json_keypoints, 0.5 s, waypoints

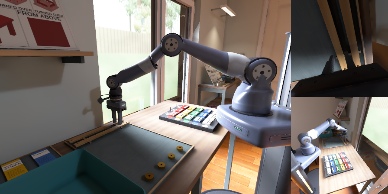R 657 -229 52, 0 0 -100, 69 -73 0, 34. Base. Camera 603 598 395, -12 -96 -24, -99 13 -1
{"arm": {"points": [657.5, -228.2, 171.8, 638.6, -209.0, 51.8, 675.7, -248.3, 51.8]}, "base": [0.0, 0.0, 0.000]}

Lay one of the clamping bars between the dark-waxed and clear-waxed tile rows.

{"arm": {"points": [658.7, -229.2, 149.9, 639.7, -210.0, 29.9, 676.8, -249.3, 29.9]}, "base": [0.1, 0.0, 0.000]}
